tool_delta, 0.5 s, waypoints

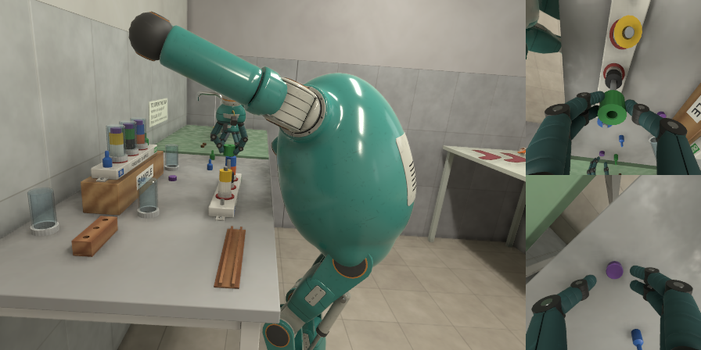R -131 336 1528, 0 100 0, 81 0 -59, 47, tips 0 -33 145, 12 31 147, -12 31 147. L -92 224 1051, -2 98 19, -99 1 -17, 28, tips 0 24 145, 12 -20 146, -12 -23 147. Base. Camera 386, 2 28 96, 100 -7 0

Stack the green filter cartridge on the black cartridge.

R500500500500500500501t500501500i500500500m500500500 L508500524501499500485t500491497i500507498m500510497 B500500500
